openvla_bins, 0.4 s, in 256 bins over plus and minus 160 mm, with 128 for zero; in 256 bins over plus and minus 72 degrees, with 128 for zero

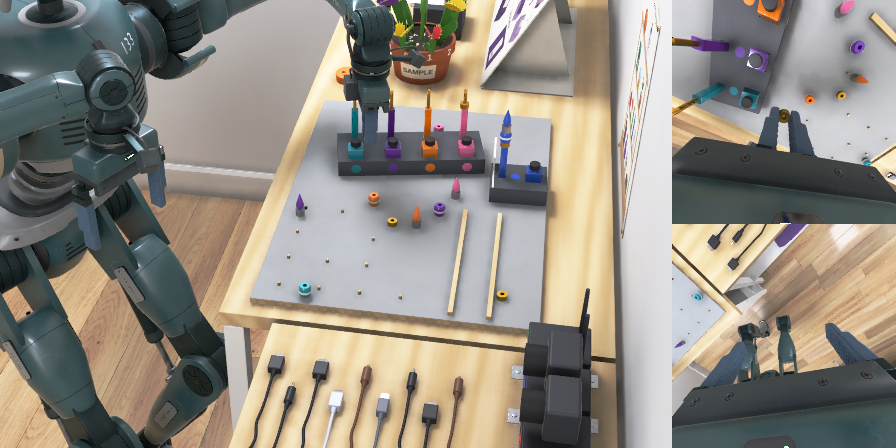R -281 -8 1497, 1 81 59, -60 48 -64, 110. L 59 -159 1973, -1 81 59, 14 59 -80, 15. Base. Camera 1967, -1 -81 -59

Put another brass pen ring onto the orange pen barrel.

128 128 128 128 128 128 255 176 77 157 128 134 132 0 128 128 128
